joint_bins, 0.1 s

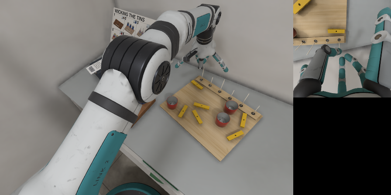R joints -12 63 46 0 60 -15, 821 159 144, 19 4 -98, 87 45 18, 14, tips 0 -15 145, 110 -35 132, 9 12 145, -9 12 145, -109 -35 133. Torso joints 712. Base. Camera 269 -102 672, 36 49 -80, 69 -71 -12

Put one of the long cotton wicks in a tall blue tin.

129 129 128 128 124 125 20 128 129 127 124 129 131 128 127 127 129 127 127 133 129 132 128 128 128 128
